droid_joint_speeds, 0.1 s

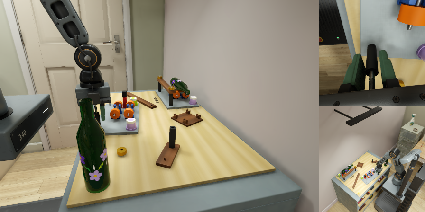R joints -4 19 137 1 23 -93, 364 23 72, 0 0 -100, 99 12 0, 27. Torso joints 411. Base. Camera 444 -528 317, 21 90 -37, 97 -22 1

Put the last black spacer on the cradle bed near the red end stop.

[0.00, -0.06, 0.01, 0.00, 0.05, 0.00, 0.71, 0.001, 0.000, 0.000, 0.00]
